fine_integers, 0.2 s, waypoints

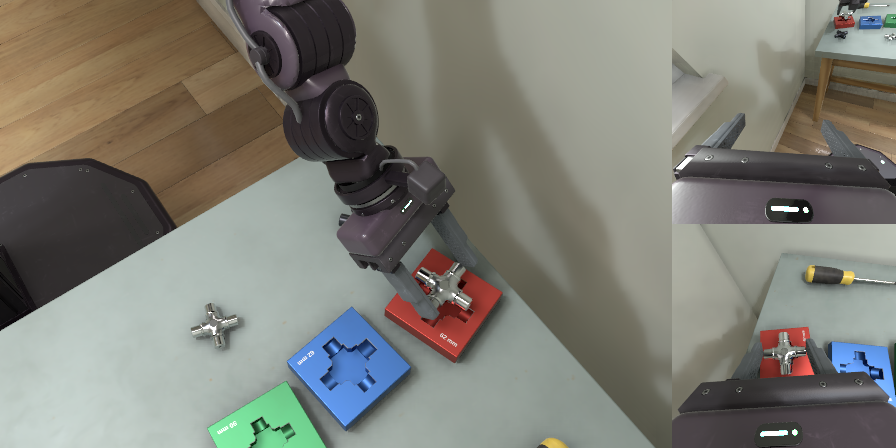R 392 -663 61, 20 -63 -75, -95 -31 0, 61. L 394 54 187, 41 -70 -59, -91 -35 -22, 110. Camera 139 -872 742, 26 42 -87, 82 -57 -3
39200,-66339,6070,21002,-15291,8009,6143,39396,5406,18694,20069,-15507,11923,11000

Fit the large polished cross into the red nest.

39228,-66695,4567,20993,-15294,8018,5147,39409,5367,18691,20066,-15512,11937,11000
